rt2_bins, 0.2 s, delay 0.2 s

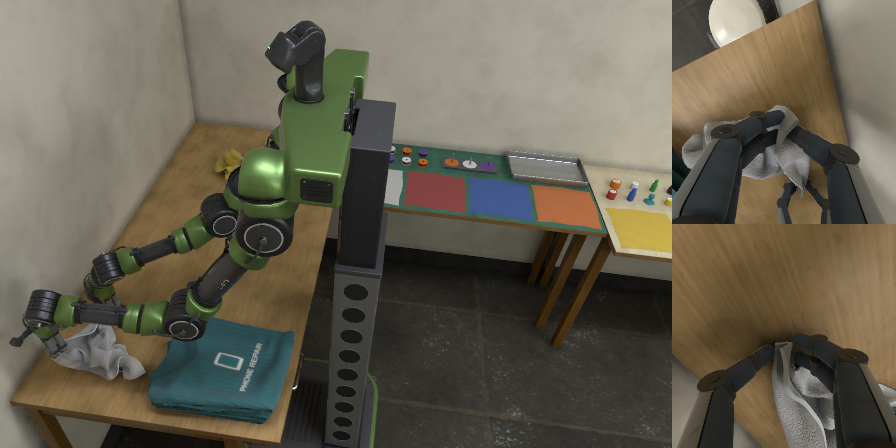R 651 66 780, 0 0 -100, -95 31 0, 18, tips 0 -18 145, 12 17 146, -12 17 146. L 690 274 856, 0 0 -100, 89 -45 0, 0, tips 0 6 143, 12 -8 145, -12 -7 144. Base. Camera -146 1057 2113, 7 -76 -65, -99 -14 5

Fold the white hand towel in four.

0 128 128 130 128 128 128 203 128 128 128 128 128 128 128 128 128 128 128 128 128 128 128 255 128 128 128 128 128 128 128 128 128 128 128 128
